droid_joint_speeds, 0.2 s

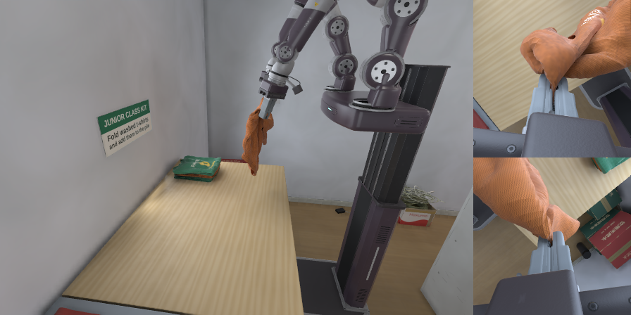R joints 2 22 -5 137 0 15 -63, 394 -199 458, 19 -1 -98, 86 -47 17, 3. L joints -14 -5 43 111 -2 14 -30, 396 104 448, 28 -6 -96, -70 -70 -16, 6. Torso joints 993. Base. Camera 400 965 647, 10 -91 -40, -99 -12 2

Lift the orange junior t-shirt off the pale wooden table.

[0.02, 0.00, 0.00, -0.01, 0.07, -0.02, -0.08, 0.99, 0.01, -0.01, 0.00, 0.01, 0.02, -0.02, -0.03, 0.95, 0.000, 0.000, 0.000, 0.00]
